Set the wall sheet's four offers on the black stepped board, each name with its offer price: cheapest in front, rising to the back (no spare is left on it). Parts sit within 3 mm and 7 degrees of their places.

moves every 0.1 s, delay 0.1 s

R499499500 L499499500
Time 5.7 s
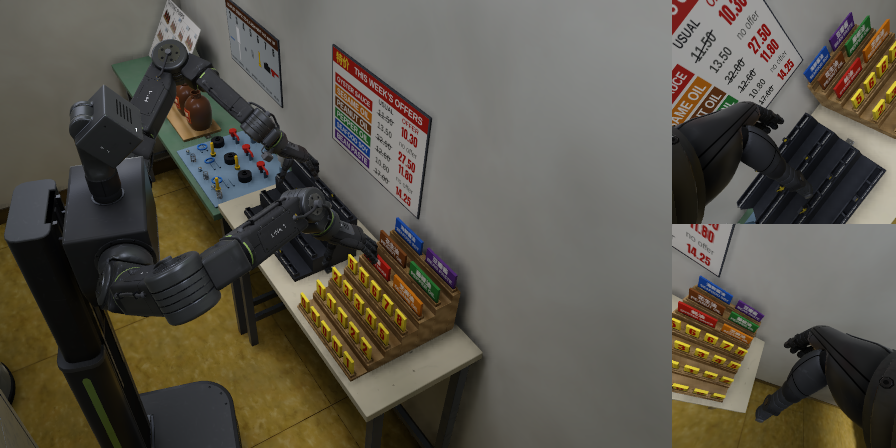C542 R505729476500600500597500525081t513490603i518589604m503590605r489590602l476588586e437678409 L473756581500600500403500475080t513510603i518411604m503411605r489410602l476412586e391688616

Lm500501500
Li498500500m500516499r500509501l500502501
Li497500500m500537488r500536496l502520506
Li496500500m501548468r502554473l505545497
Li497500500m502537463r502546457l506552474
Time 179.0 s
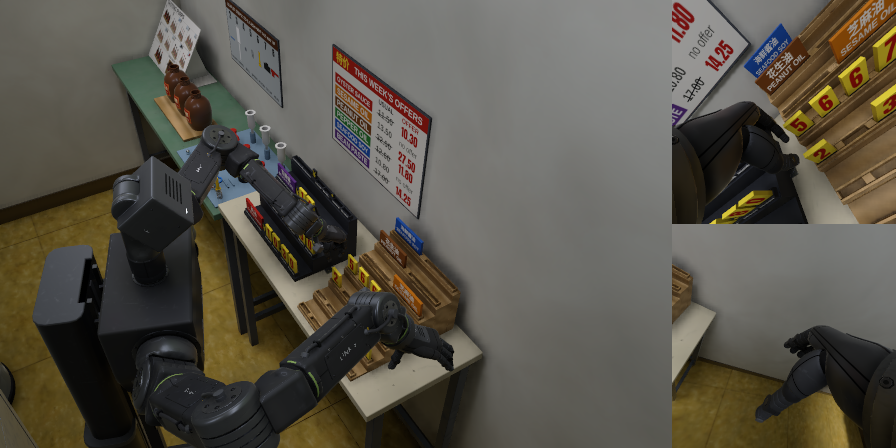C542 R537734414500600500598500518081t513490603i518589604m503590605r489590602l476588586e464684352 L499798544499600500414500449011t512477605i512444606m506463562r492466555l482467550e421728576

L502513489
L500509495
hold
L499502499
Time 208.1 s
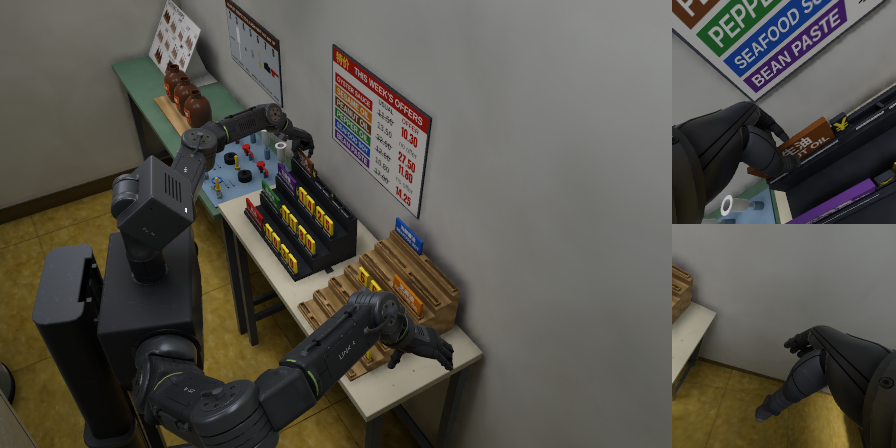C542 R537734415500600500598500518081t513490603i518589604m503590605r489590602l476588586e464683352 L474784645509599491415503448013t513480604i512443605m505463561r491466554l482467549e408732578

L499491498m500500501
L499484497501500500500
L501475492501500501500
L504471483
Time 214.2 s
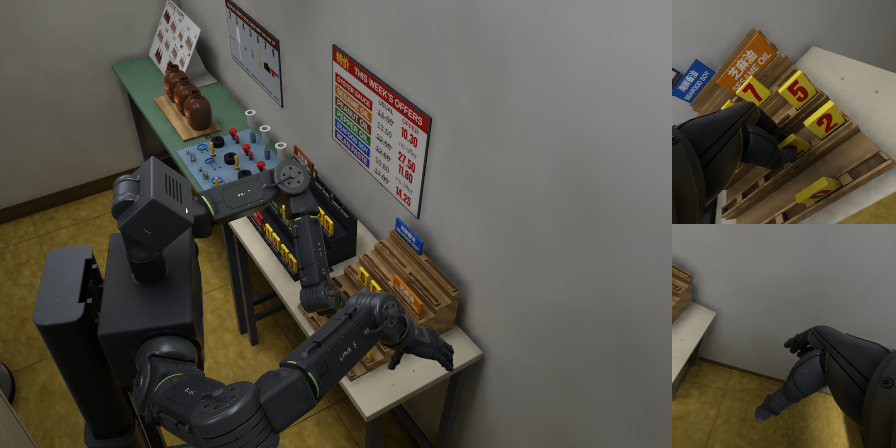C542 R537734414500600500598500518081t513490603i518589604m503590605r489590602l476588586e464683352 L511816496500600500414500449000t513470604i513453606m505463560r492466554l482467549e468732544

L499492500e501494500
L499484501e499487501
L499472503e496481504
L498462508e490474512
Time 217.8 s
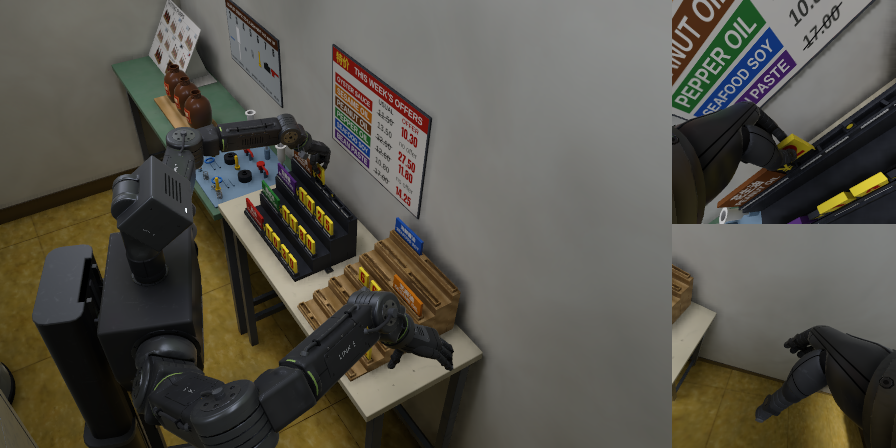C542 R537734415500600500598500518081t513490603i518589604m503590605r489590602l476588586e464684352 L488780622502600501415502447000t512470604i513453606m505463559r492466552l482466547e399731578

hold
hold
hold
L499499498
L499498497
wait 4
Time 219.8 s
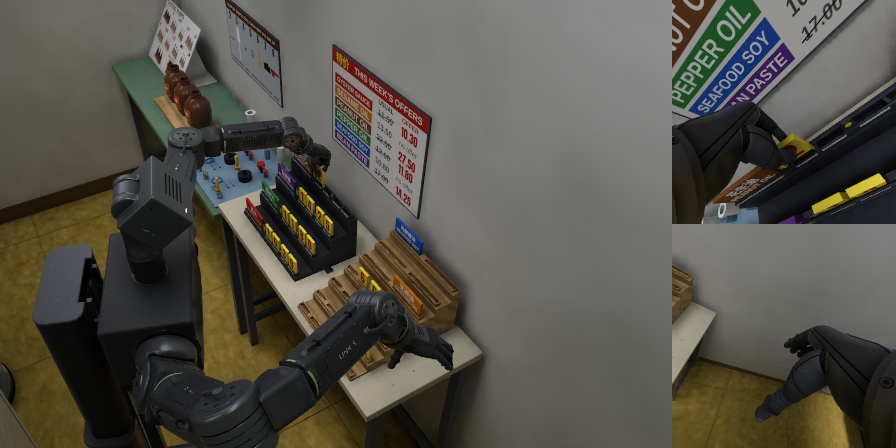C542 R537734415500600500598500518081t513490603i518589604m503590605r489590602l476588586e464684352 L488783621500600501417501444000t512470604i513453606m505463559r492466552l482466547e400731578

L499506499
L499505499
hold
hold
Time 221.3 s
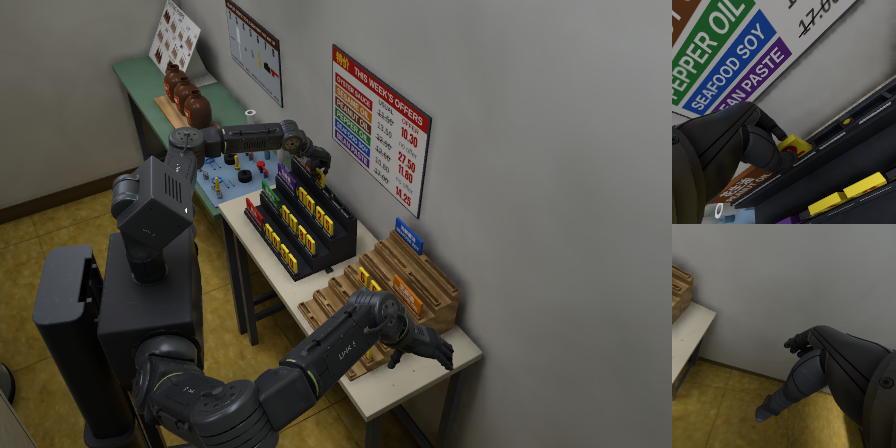C542 R537734415500600500598500518081t513490603i518589604m503590605r489590602l476588586e464684352 L488785621500600501417501444005t512474605i513449606m505463559r492466552l482466547e400731578

Li500498499m500500502r500500502l500500501
L499498498l500500501
L499492498m500500501r500500501
L500485498500501500500l500500501
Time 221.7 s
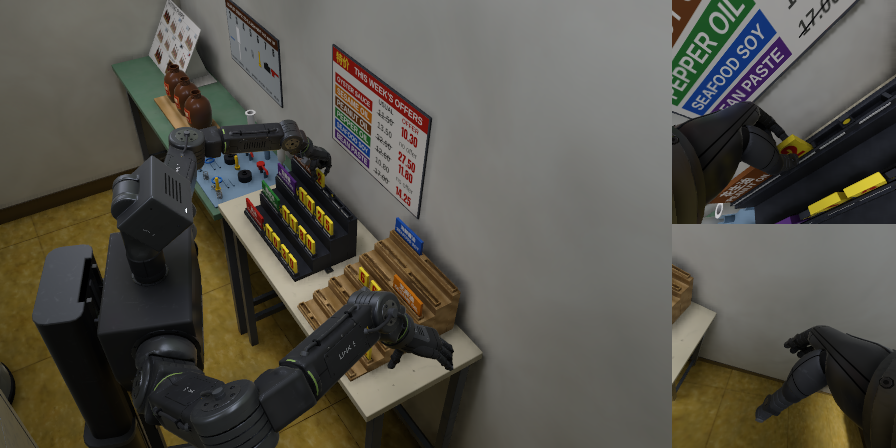C542 R537734415500600500598500518081t513490603i518589604m503590605r489590602l476588586e464684352 L488785621500600501417500444010t512477605i513445605m505463562r492466555l482466549e400731578

L502476493
L504471486
L510473473500501500500
L515480460l501501501
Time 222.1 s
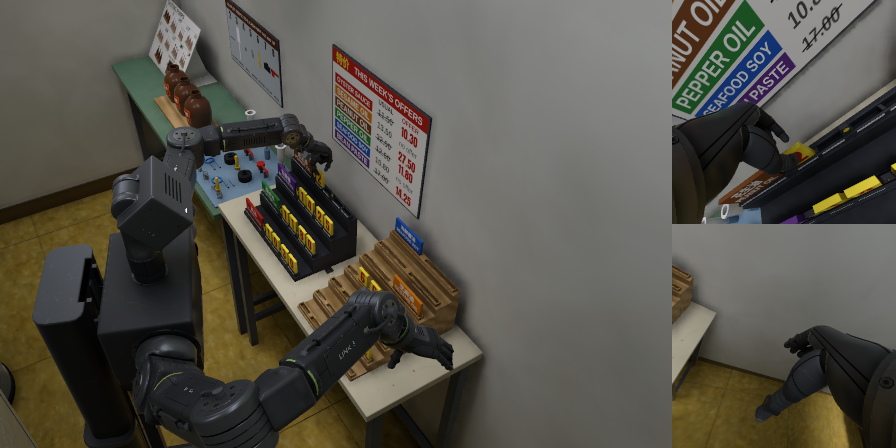C542 R537734415500600500598500518081t513490603i518589604m503590605r489590602l476588586e464684352 L489778619500600501417501445010t512477605i513445605m505463562r492466555l482466549e400730578

L521491447
L524500439500501500500
L526506434
L526508433
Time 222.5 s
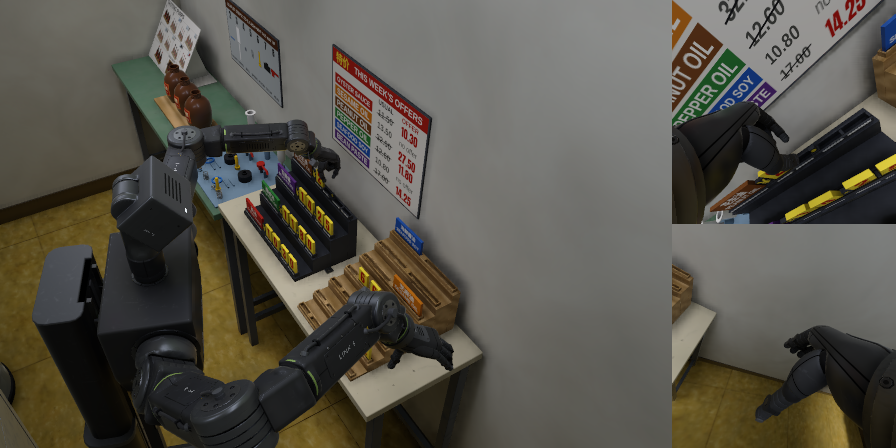C542 R537734415500600500598500518081t513490603i518589604m503590605r489590602l476588586e464683352 L495775603500600501416501445010t512477605i513445605m505463562r492466555l482467550e401730578

L526510432499501500500e526492499
L526510432e531488498
L526511431
L526511432499501500500
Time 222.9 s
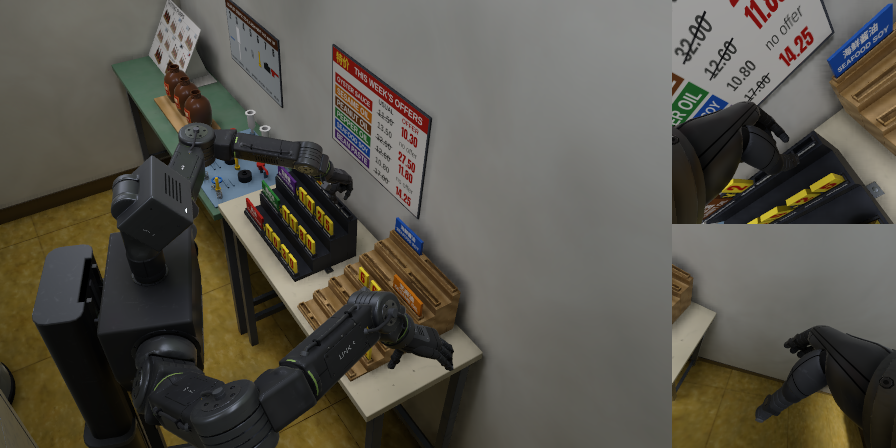C542 R537734415500600500598500518081t513490603i518589604m503590605r489590602l476588586e464683352 L504779582500600501416500446010t512477605i513445605m505463562r492466555l482467550e408727578

L526511432
L527511432
L527511432500502499500
L527511432e554492482
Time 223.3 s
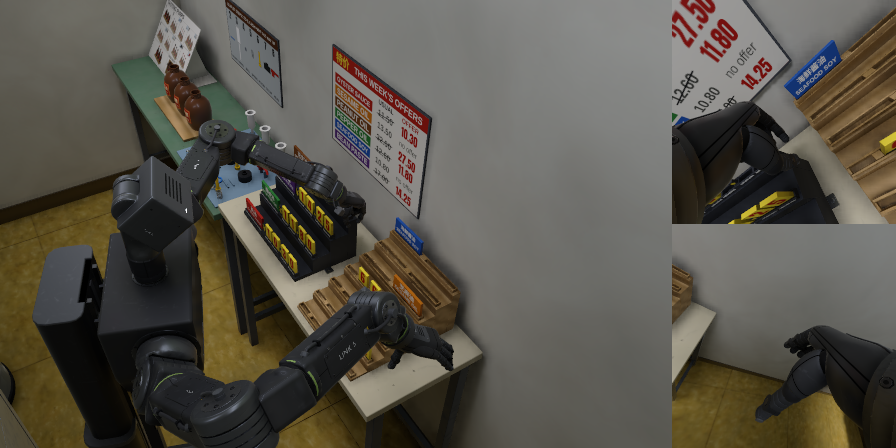C542 R537734414500600500598500518081t513490603i518589604m503590605r489590602l476588586e464684352 L513782561499600501416500446010t512477605i513445605m505463562r492466555l482467550e421724576

L526511432
L526511432
L526511432499501500500
L526511432e556501465
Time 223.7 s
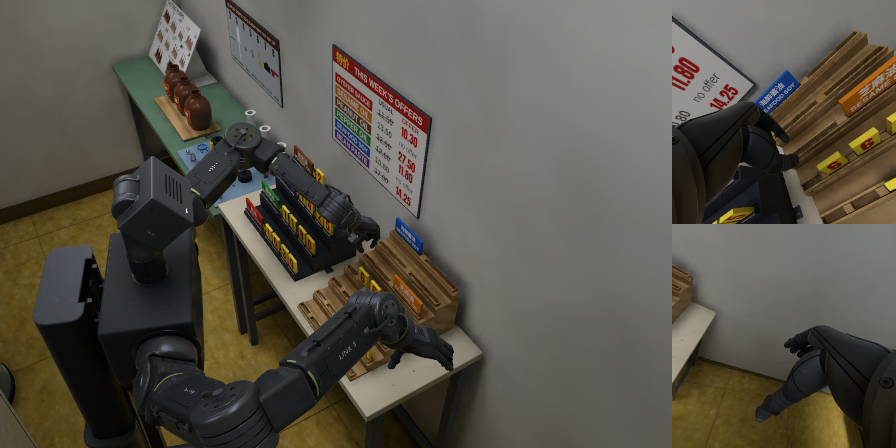C542 R537734414500600500598500518081t513490603i518589604m503590605r489590602l476588586e464683352 L521786539500600501415501448010t512477605i513445605m505463562r492466555l482467550e438722570

L525511435e552502463
L524512438e548503461
L520514447e540506464
L516515458500501499500
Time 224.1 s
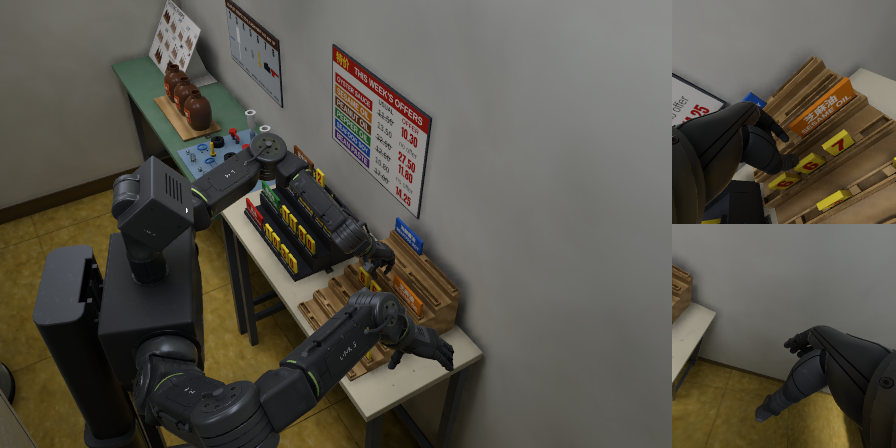C542 R537734414500600500598500518081t513490603i518589604m503590605r489590602l476588586e464683352 L530790519499600501415500448010t512477605i513445605m505463562r492466555l482467550e455722558

L510515471
L505514483
L502511491
L500509496
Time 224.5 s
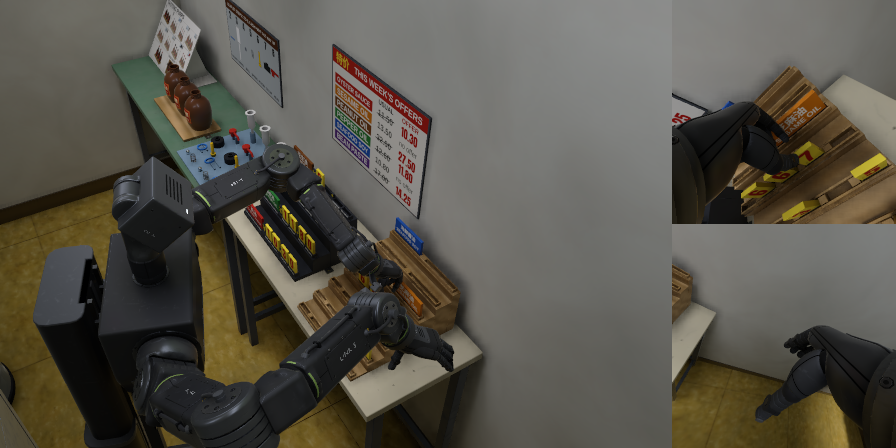C542 R537734414500600500598500518081t513490603i518589604m503590605r489590602l476588586e464684352 L533795510500600501414500449010t512477605i513445605m505463562r492466555l482467550e463725550

hold
hold
hold
hold
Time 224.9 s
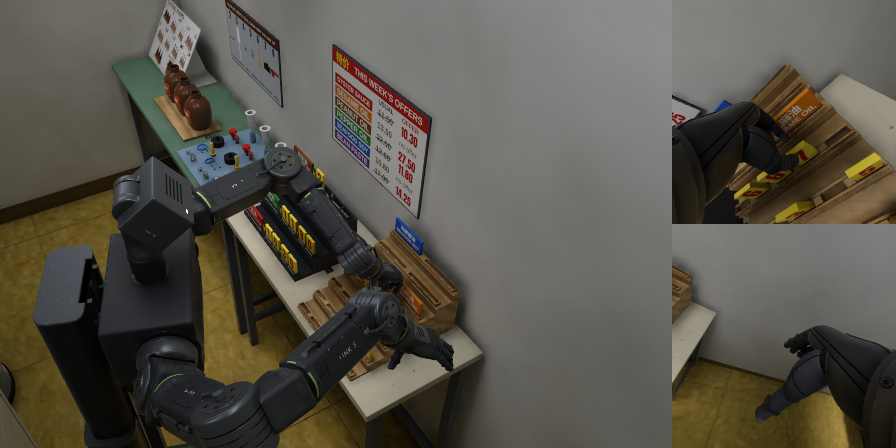C542 R537734414500600500598500518081t513490603i518589604m503590605r489590602l476588586e464684352 L534797509500600501414500449010t512477605i513445605m505463562r492466555l482467550e464726549

hold
hold
L499500501
L499500502
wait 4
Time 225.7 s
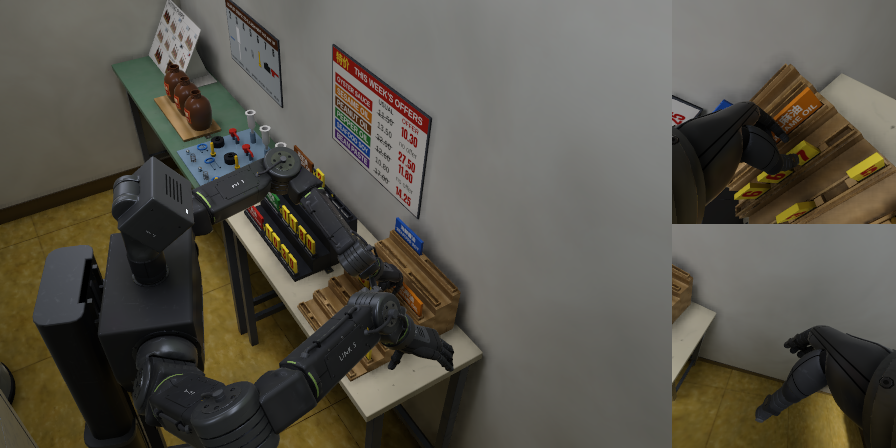C542 R537734414500600500598500518081t513490603i518589604m503590605r489590602l476588586e464684352 L534797510500600501414500449010t512477605i513445605m505463562r492466555l482467550e464727550

L499504501
L498509501
L498514501
L498516501t500497500i500501500
L499515500t500495500i500503500
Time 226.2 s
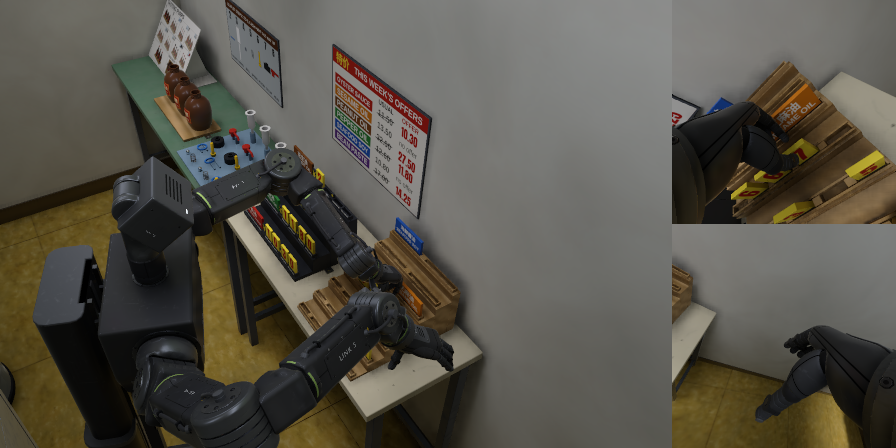C542 R537734414500600500598500518081t513490603i518589604m503590605r489590602l476588586e464684352 L534799510500600501414500449010t512477605i513445605m505463562r492466555l482467550e464728550

L499513500t500495500
Lt500495500i500503500
L499504500t500495500i500504500
Lt500495500
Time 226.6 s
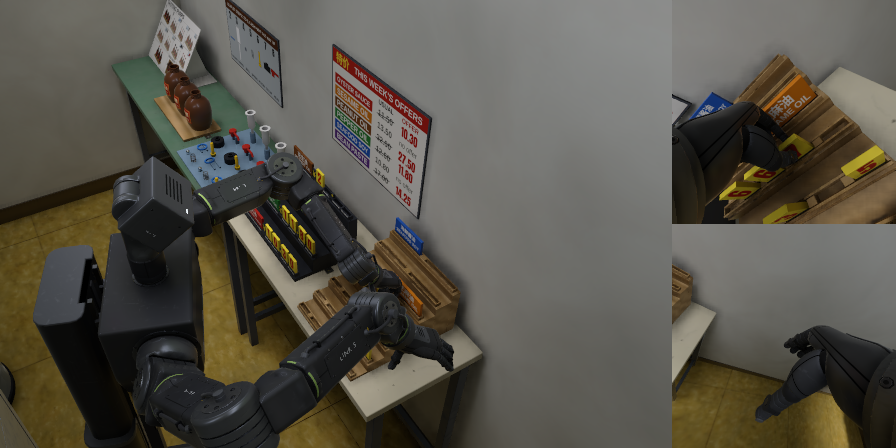C542 R537734414500600500598500518081t513490603i518589604m503590605r489590602l476588586e464684352 L534804510500600501414500449004t512472605i513447605m505463562r492466555l482467550e465731549

Lt500495500i500504500
L499500500t500495500i500504500
Lt500497499i500502499
Li501503499m500500499r500500499l500500498
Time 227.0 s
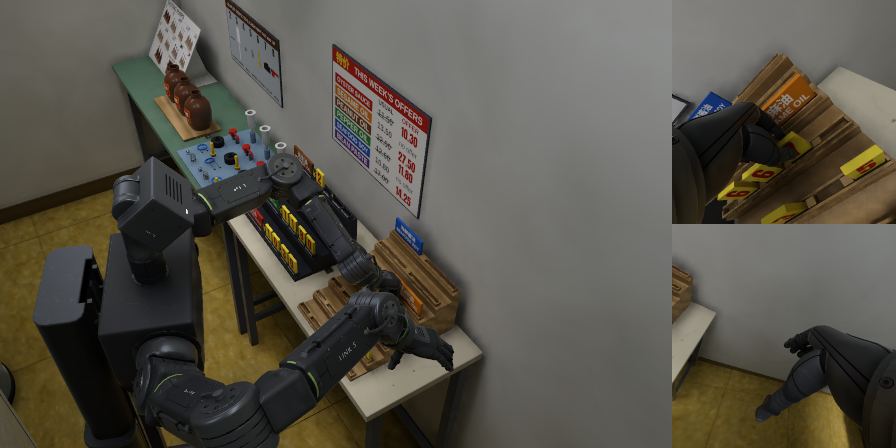C542 R537734414500600500598500518081t513490603i518589604m503590605r489590602l476588586e464684352 L534804510500600501414500449000t512468605i513450606m505463562r492466555l482467550e465731549

Lt501497498m500500498r500500498
L499499500m500500497l500500498
L499493500r500500498l500499498
L498485500e498490502
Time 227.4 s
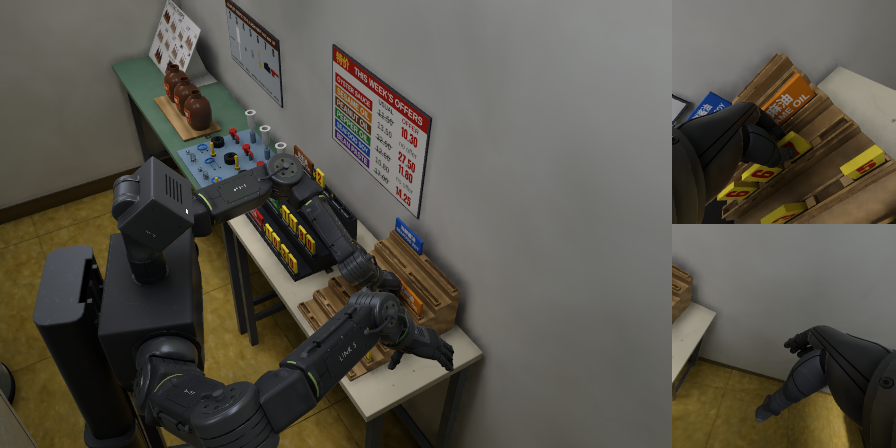C542 R537734414500600500598500518081t513490603i518589604m503590605r489590602l476588586e464684352 L534804510500600501414500449000t513468604i514450605m505463560r492466554l482467548e465731549

L498472501e497483503
L497459504e494478506
L495448510e488472511
L492440517500499500500e482461513
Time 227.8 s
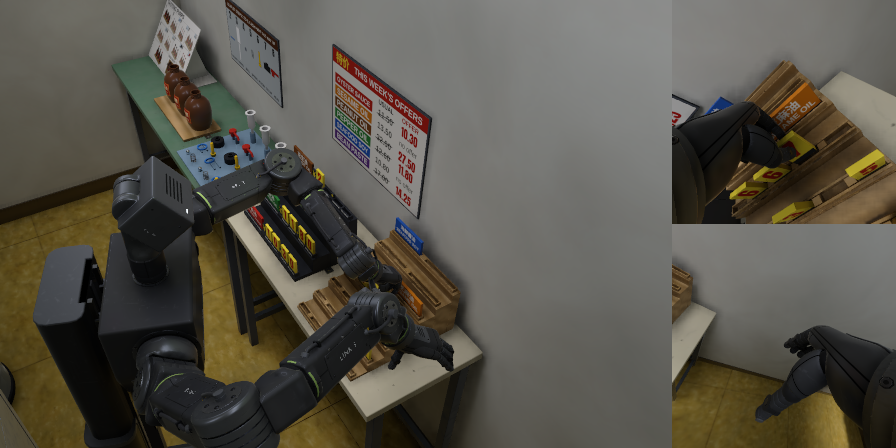C542 R537734414500600500598500518081t513490603i518589604m503590605r489590602l476588586e464683352 L533797510500600501414501449000t513468604i514450605m505463559r492466552l482466547e464727550

L488439527e474459518
L483442537
L479450548
L476459556500500500500
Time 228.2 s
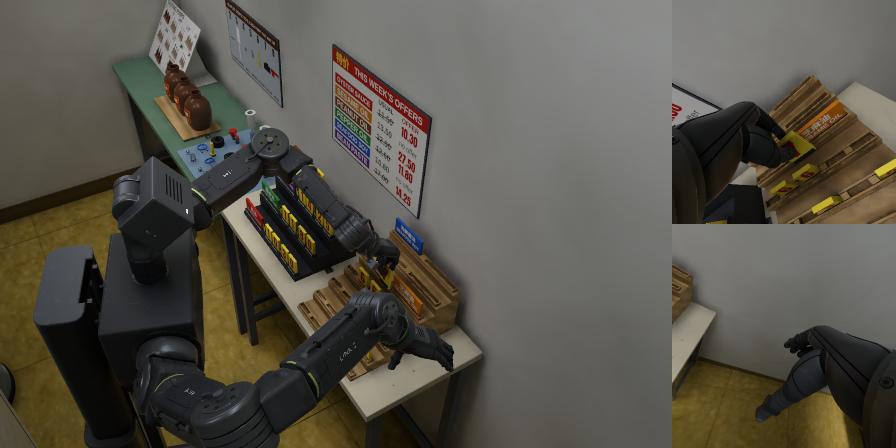C542 R537734414500600500598500518081t513490603i518589604m503590605r489590602l476588586e464684352 L531779517501600501414501448000t513468604i514450605m505463559r492466552l482466547e456715556

L474469562e450497533
L472477566e446502532
L471486568501499500500e447506528
L471491568
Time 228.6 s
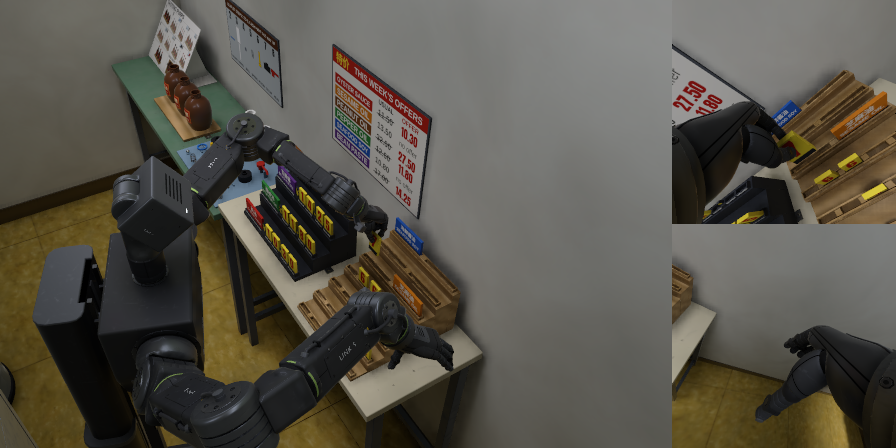C542 R537734414500600500598500518081t513490603i518589604m503590605r489590602l476588586e464684352 L523768536501600500414501448000t513468604i514450605m505463559r492466552l482466547e440713567

L471496568
L470499568
L470501569
L471501569
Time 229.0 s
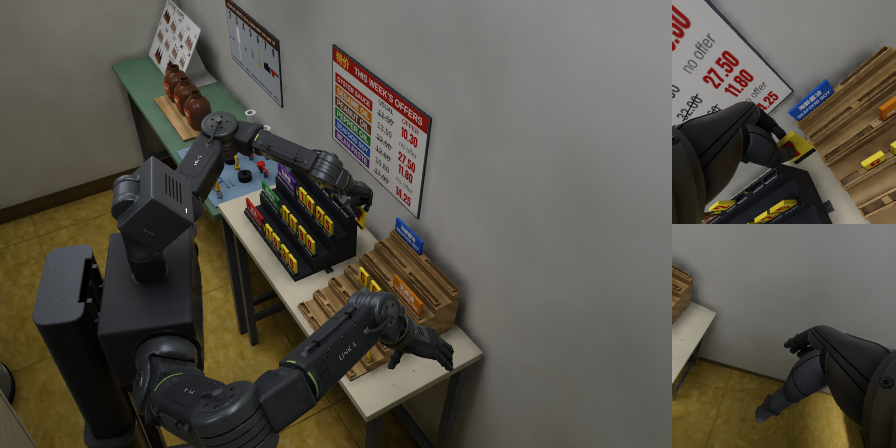C542 R537734414500600500598500518081t513490603i518589604m503590605r489590602l476588586e464684352 L515766557501600501415501448000t513468604i514450605m505463559r492466552l482466547e423717574

L471501569
L471502568501499499500
L470503568
L471505567
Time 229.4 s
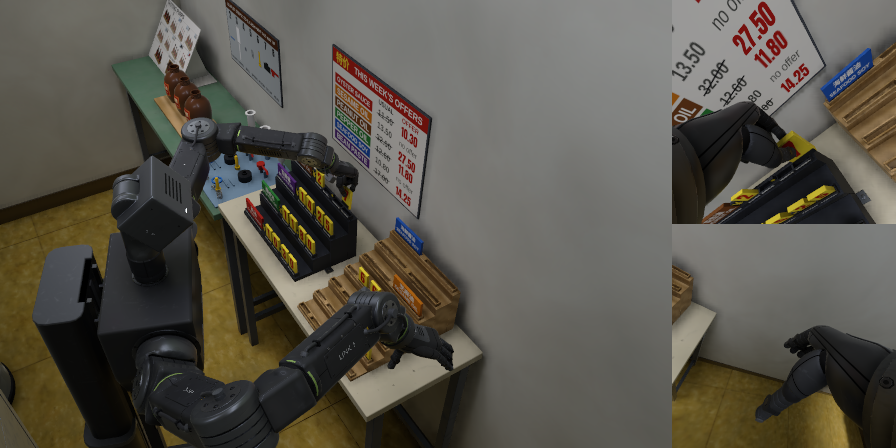C542 R537734414500600500598500518081t513490603i518589604m503590605r489590602l476588586e464684352 L506766580501600501415502448000t513468604i514450605m505463559r492466552l482466547e410724578

L472510565
L474516560
L478522549
L484525536
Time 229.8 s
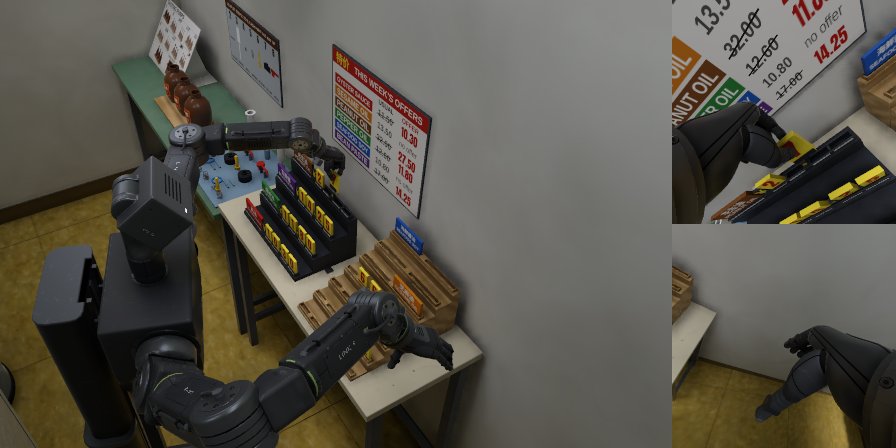C542 R537734415500600500598500518081t513490603i518589604m503590605r489590602l476588586e464684352 L497769601502600501415502447000t513468604i514450605m505463559r492466552l482466547e402728578

L489524522
L494520511
L497514505
L498509501
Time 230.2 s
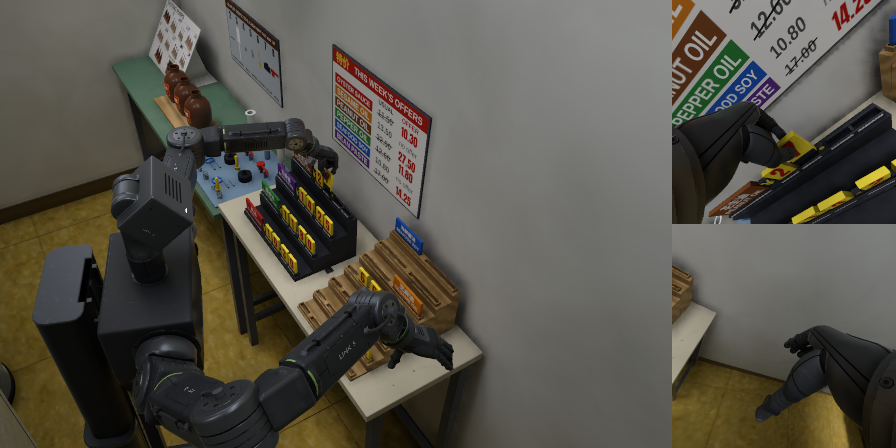C542 R537734415500600500598500518081t513490603i518589604m503590605r489590602l476588586e464684352 L493777610502600501415502447000t513468604i514450605m505463559r492466552l482466547e400730578

hold
hold
L499500499
hold
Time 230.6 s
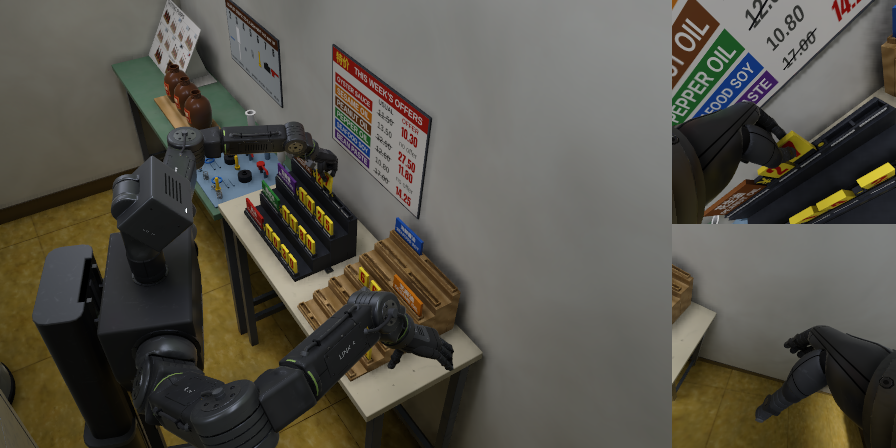C542 R537734415500600500598500518081t513490603i518589604m503590605r489590602l476588586e464684352 L493780611502600502415503447000t513468604i514450605m505463559r492466552l482466547e400730578

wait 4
L499498497
hold
hold
hold
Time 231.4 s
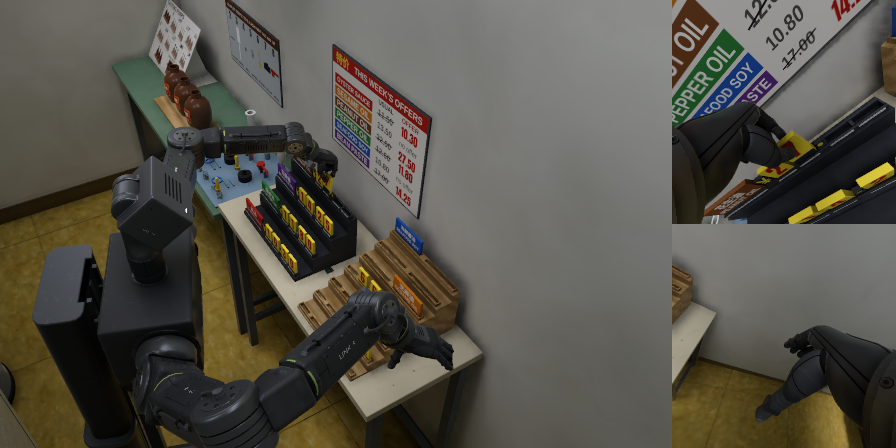C542 R537734415500600500598500518081t513490603i518589604m503590605r489590602l476588586e464684352 L493780611502600502415503447000t513468604i514450605m505463559r492466552l482466547e400730578

hold
L500499499
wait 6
L499499499501500499500
L498499499502500497500
L498500499504500496500
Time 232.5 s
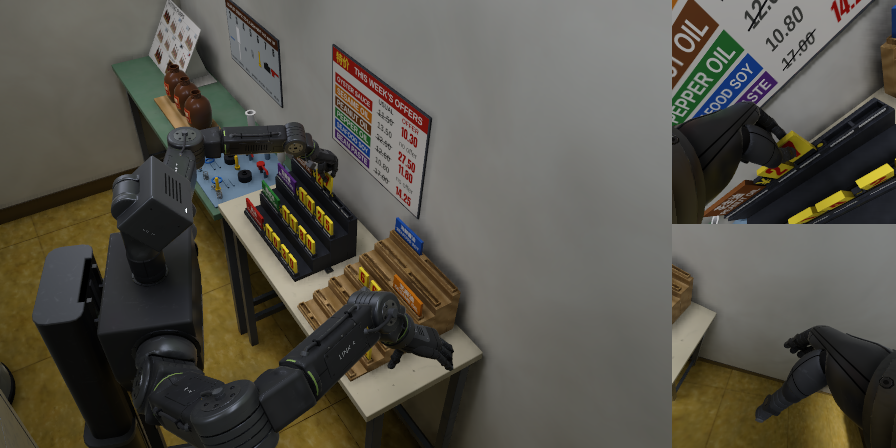C542 R537734415500600500598500518081t513490603i518589604m503590605r489590602l476588586e464684352 L493780611503600502415503447000t513468604i514450605m505463559r492466552l482466547e400730578

L497500499505500494500
L498501499504500495500
L498503499
L499504499
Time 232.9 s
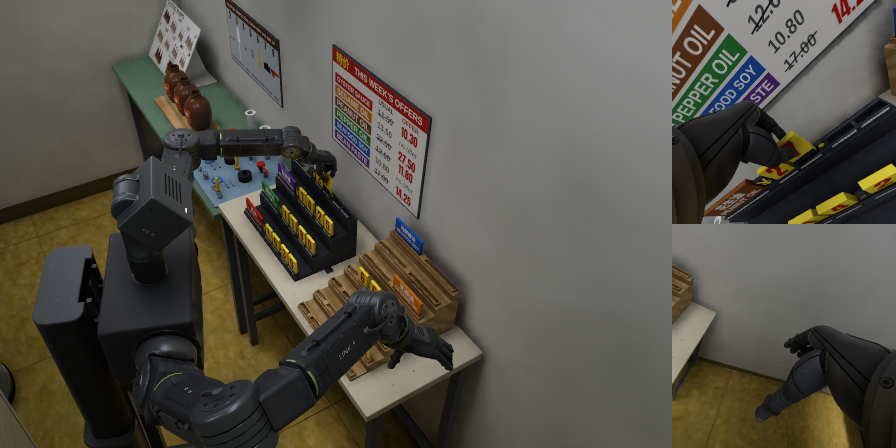C542 R537734415500600500598500518081t513490603i518589604m503590605r489590602l476588586e464684352 L493780611508599506416510447000t513468604i514450605m505463559r492466552l482466547e397732578

L499506499501500499500
L499506499
L499506498
L499506498
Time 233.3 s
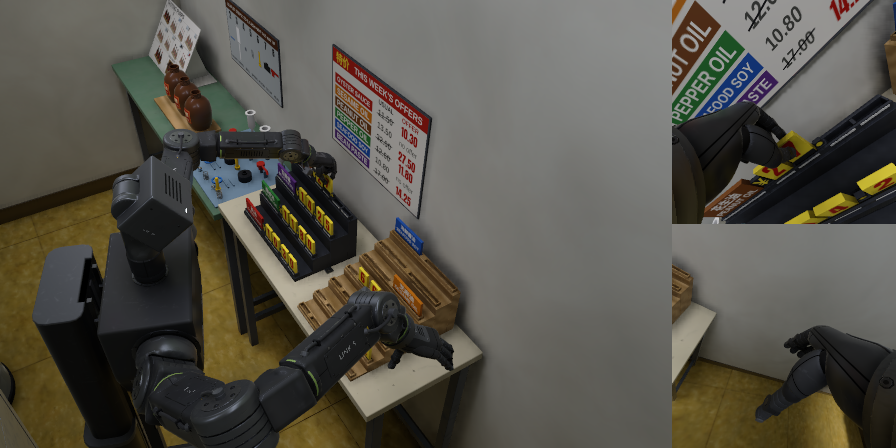C542 R537734415500600500598500518081t513490603i518589604m503590605r489590602l476588586e464684352 L493782611509599507416511447000t513468604i514450605m505463559r492466552l482466547e397732578

L499506499
L500505499
hold
hold
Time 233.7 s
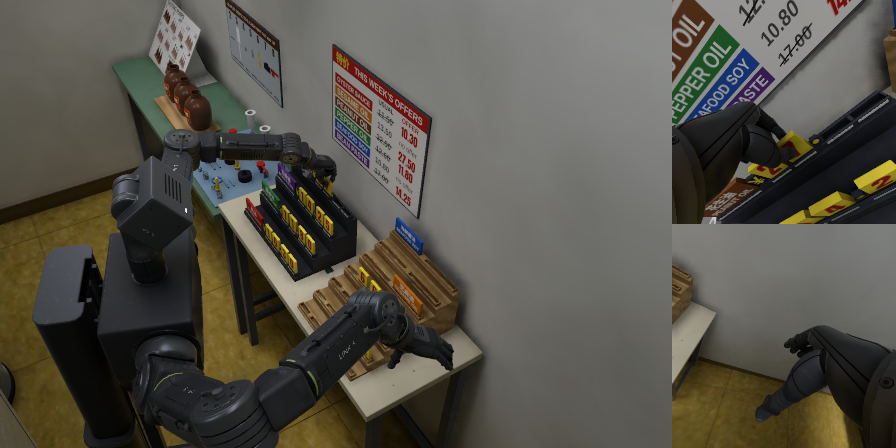C542 R537734415500600500598500518081t513490603i518589604m503590605r489590602l476588586e464684352 L493784611509599507416511447000t513468604i514450605m505463559r492466552l482466547e397732578

hold
hold
Lt500499500i500502500
L499498499t499500500i500501500
Lt500501500i500499500
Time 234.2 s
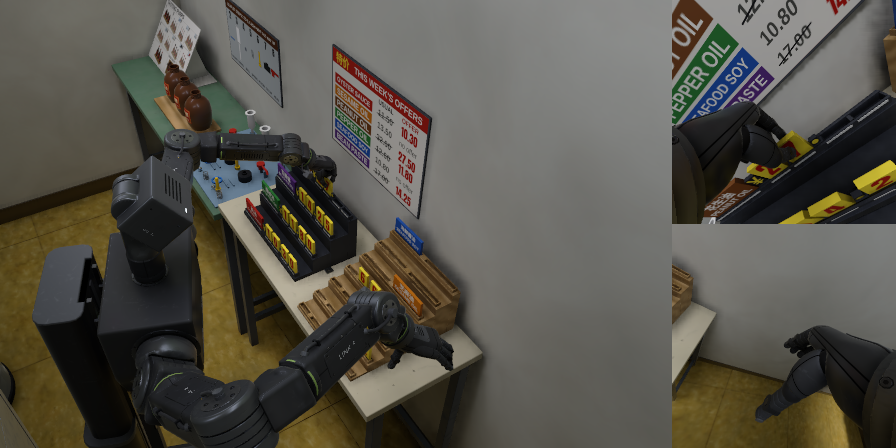C542 R537734415500600500598500518081t513490603i518589604m503590605r489590602l476588586e464684352 L493785611509599507416511447000t513468604i514450606m505463559r492466552l482466547e397732578

Lt500502500i500498500
Li500497500
Lt501503500i500497500
Lt500506500i499496500m500500501r500500501l500500501
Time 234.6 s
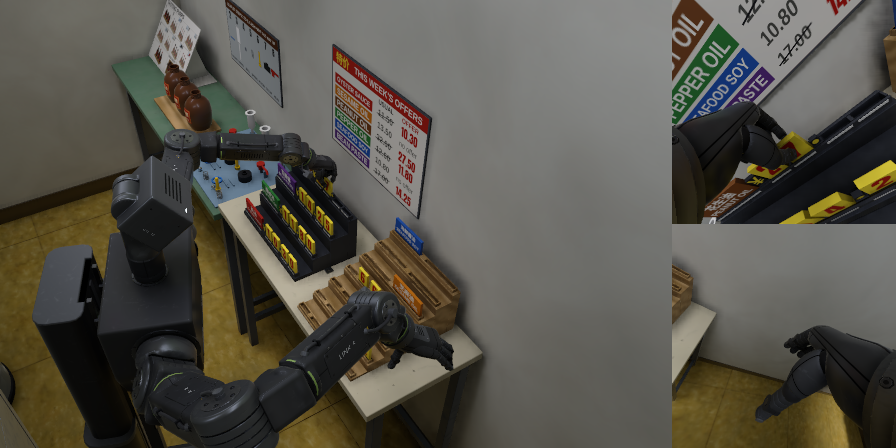C542 R537734415500600500598500518081t513490603i518589604m503590605r489590602l476588586e464684352 L493784611509599507416511447002t513470604i514448606m505463559r492466552l482466547e397732578

Lt500506500m500500502r500500502
Lm500500503
L499497499t500503500m500500502r500500502l500500501
L499492499l500500501
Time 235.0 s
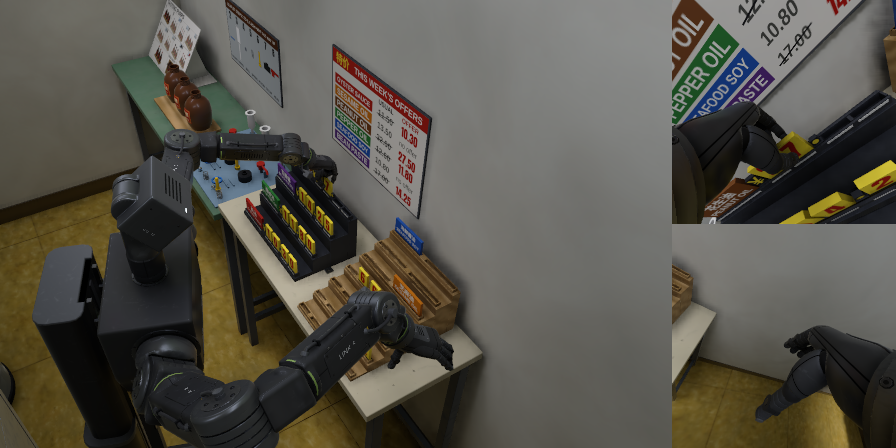C542 R537734415500600500598500518081t513490603i518589604m503590605r489590602l476588586e464684352 L493784611509599507416511447009t513476604i513445606m505463561r492466554l482466548e397732578

L499484498499500501500m500500501
L501476492
L504471484
L509475470499500501500l501501501
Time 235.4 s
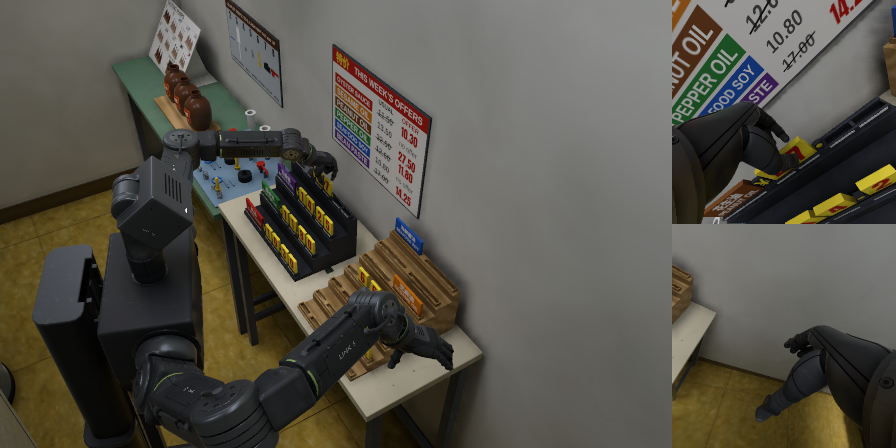C542 R537734415500600500598500518081t513490603i518589604m503590605r489590602l476588586e464684352 L493780610508599506416510447010t513477604i513444606m505463562r492466555l482466549e397732578

L513483456499501502500
L517494443
L519504435499501502500
Re501500501 L520510430e525490501
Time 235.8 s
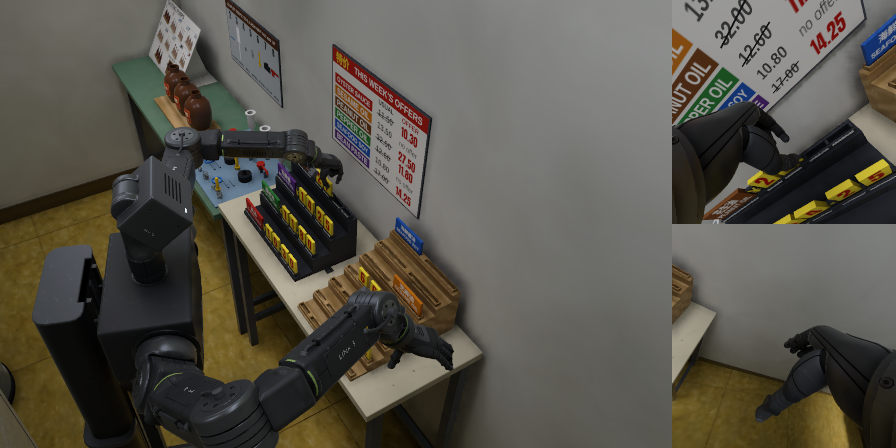C542 R537734415500600500598500518081t513490603i518589604m503590605r489590602l476588586e464684352 L498775596506600506415509448010t513477604i513444606m505463562r492466555l483467550e399731578

L521513428498500501500
L521513428498500501500
L521514428
L520515428499501502500
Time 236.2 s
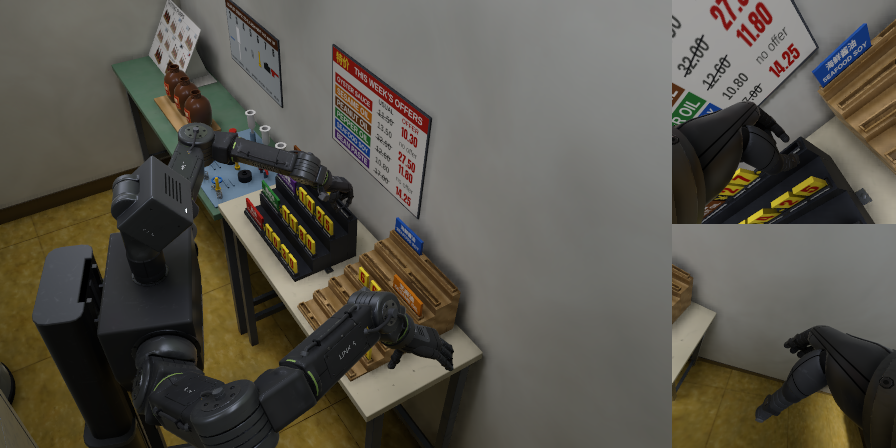C542 R537734414500600500598500518081t513490603i518589604m503590605r489590602l476588586e464683352 L505779574505600504415507447010t513477604i513444606m505463562r492466555l483467550e407727578

L520515428e553486490
L521515428498501501500
L521514428498501501500
L521514428
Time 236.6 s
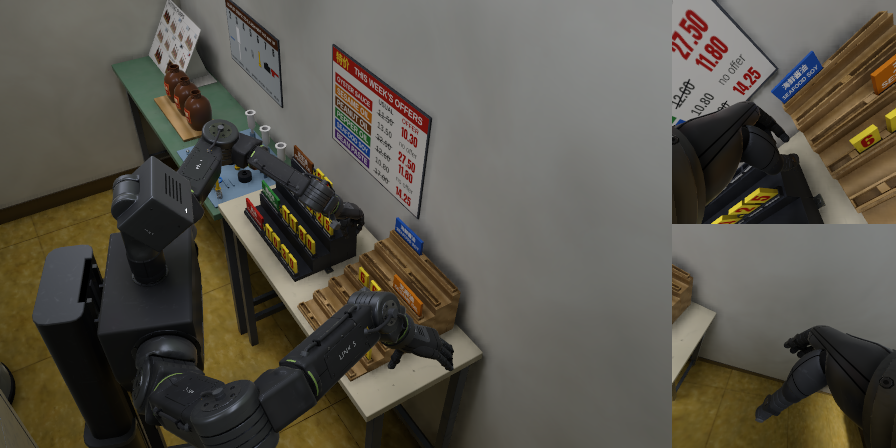C542 R537734414500600500598500518081t513490603i518589604m503590605r489590602l476588586e464683352 L511784551504600503415505448010t513477604i513444606m505463562r492466555l483467550e423723575

L521514428498500501500e562494472
L521515428498500501500
L521514428
L520515428499501501500e558502458
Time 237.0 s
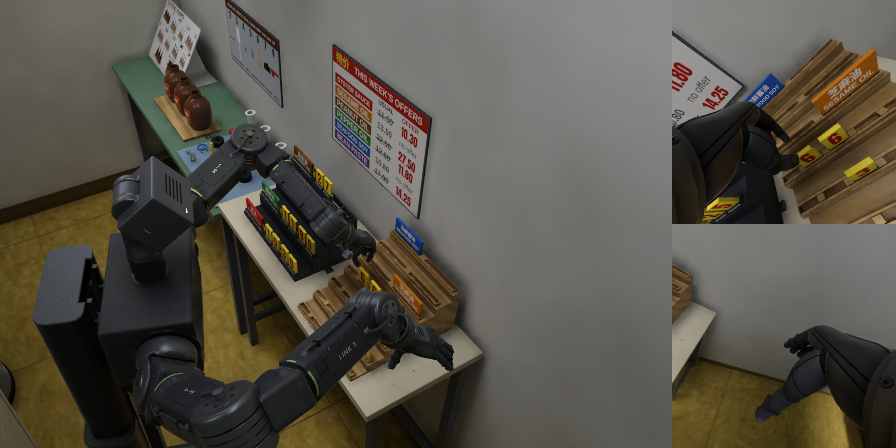C542 R537734414500600500598500518081t513490603i518589604m503590605r489590602l476588586e464683352 L518789529502600502415503448010t513477604i513444606m505463562r492466555l483467550e442721567

L520514428499501501500e558497449
L520515430499501501500e552497448
L519515433498501501500e547498445
L516516442e538498449
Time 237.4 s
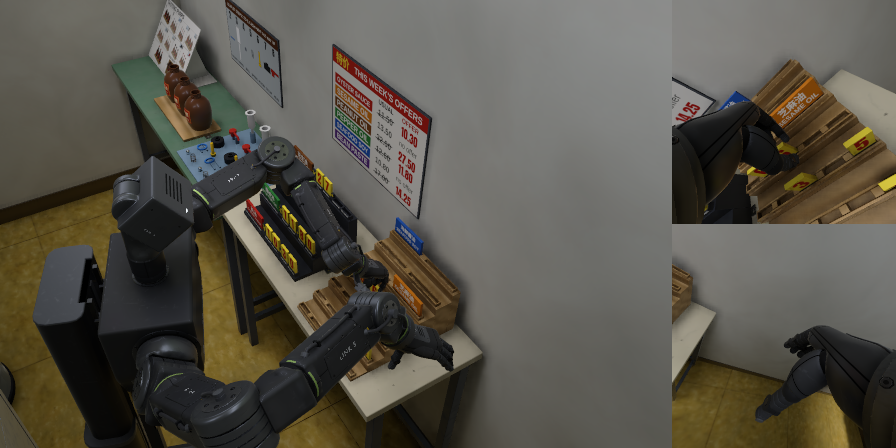C542 R537734414500600500598500518081t513490603i518589604m503590605r489590602l476588586e464683352 L525794506500600501414501449010t513477604i513444606m505463562r492466555l483467550e461721553

L513517454499500500500e530501455
L508517468
L505515480
L502512490
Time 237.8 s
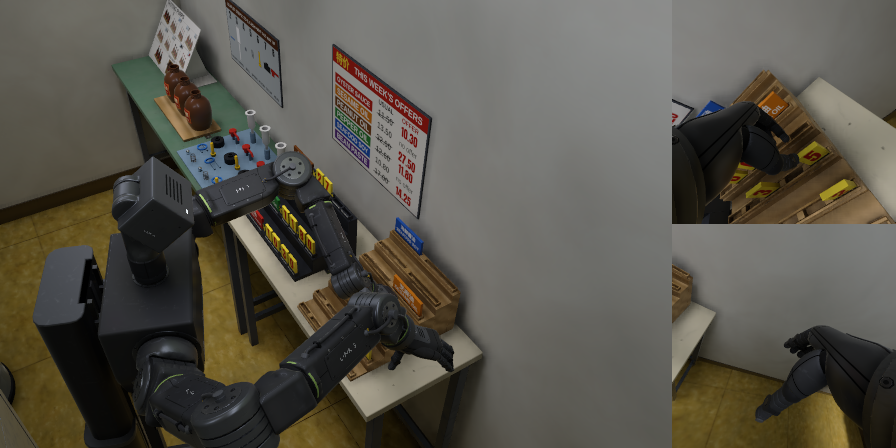C542 R537735414500600500598500518081t513490603i518589604m503590605r489590602l476588586e464683352 L530799492500600500414500449010t513477604i513444606m505463562r492466555l483467550e471721538

L500509496
L499506499
hold
hold
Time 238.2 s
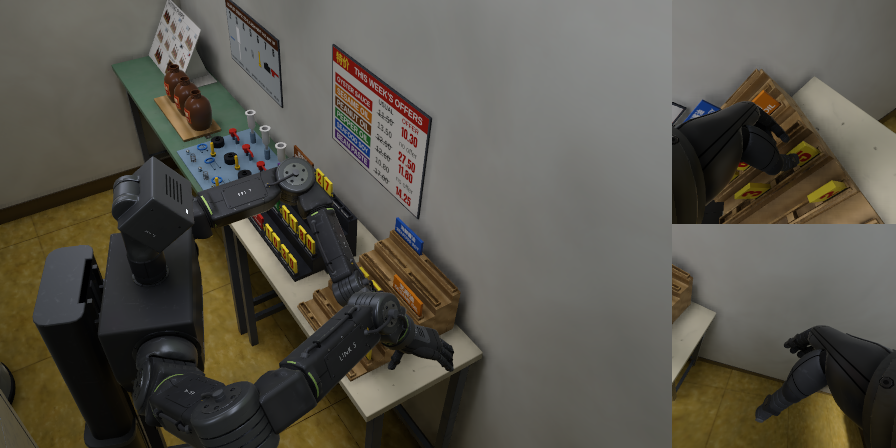C542 R537734414500600500598500518081t513490603i518589604m503590605r489590602l476588586e464684352 L530802490500600500414500449010t513477604i513444606m505463562r492466555l483467550e473724535

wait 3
L499499501
L499499502
hold
L499500502
hold
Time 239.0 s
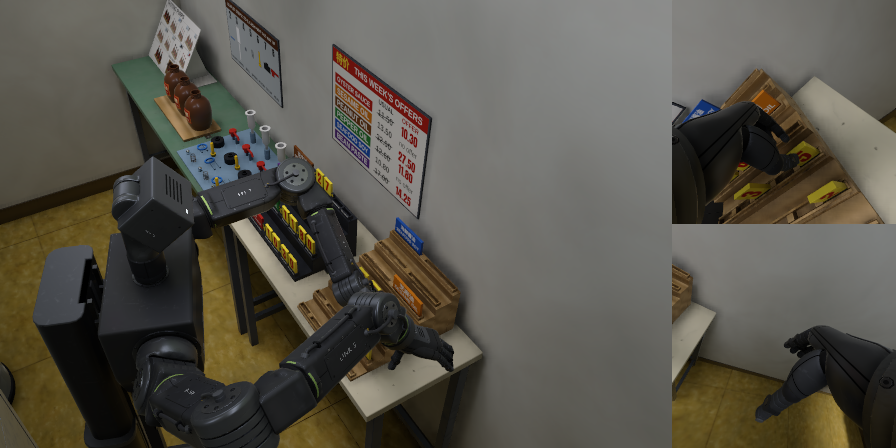C542 R537734414500600500598500518081t513490603i518589604m503590605r489590602l476588586e464684352 L530803490500600500414500449010t513477604i513444606m505463562r492466555l483467550e473724535

hold
L498504501
L498509501
L498514501
L499517501t500497500i500504500
